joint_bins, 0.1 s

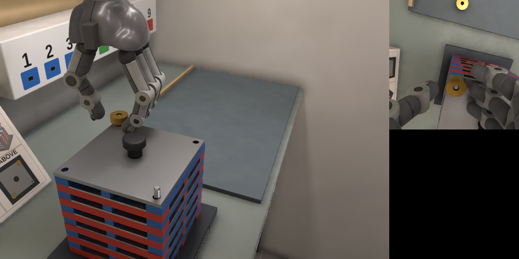R joints -11 33 11 81 -29 78 157, 648 194 202, 0 0 -100, -91 -41 0, 43, tips 0 -34 176, 30 31 178, 0 32 178, -30 31 178. Torso joints 764. Base. Camera 270 530 462, 47 -72 -51, -82 -57 4

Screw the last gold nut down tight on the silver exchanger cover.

129 126 129 125 126 135 117 72 128 128 128 128 128 128 128 128 128 128 128 128 128 128 128 128
